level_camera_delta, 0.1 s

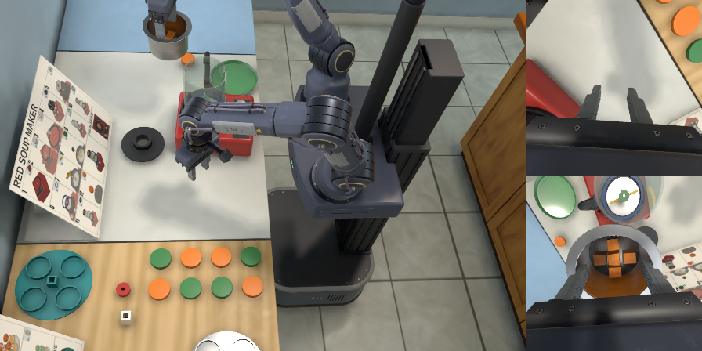R -165 938 1053, 0 100 0, -20 0 -98, 78. L -68 1155 762, 0 100 0, -66 0 -75, 38. Base. Camera 2168, 7 83 55, 100 -9 0

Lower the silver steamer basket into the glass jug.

R544479475500499500505 L500500500500500500500 B500500500
